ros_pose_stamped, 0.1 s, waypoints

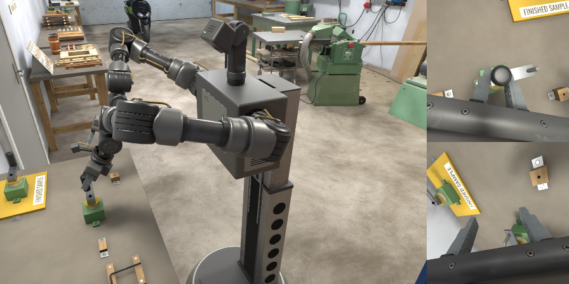R 526 -250 174, 50 1 -87, -85 18 -49, 70. L 587 -53 154, 49 -23 -84, -43 -90 0, 23. Base. Camera 524 908 807, -34 -80 -50, -92 40 0
right_pose: {position: {x: 0.5263, y: -0.2503, z: 0.1735}, orientation: {x: -0.621, y: 0.740, z: -0.162, w: 0.202}}
right_gripper: {position: 0.0698}
left_pose: {position: {x: 0.5871, y: -0.0531, z: 0.1539}, orientation: {x: 0.936, y: -0.211, z: 0.274, w: 0.061}}
left_gripper: {position: 0.0228}
base: {forward: 0.0000, left: 0.0000, turn_left: 0.000}

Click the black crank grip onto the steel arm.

right_pose: {position: {x: 0.5264, y: -0.2503, z: 0.1734}, orientation: {x: -0.617, y: 0.743, z: -0.163, w: 0.200}}
right_gripper: {position: 0.0708}
left_pose: {position: {x: 0.5663, y: -0.1141, z: 0.1730}, orientation: {x: 0.928, y: -0.245, z: 0.271, w: 0.071}}
left_gripper: {position: 0.0002}
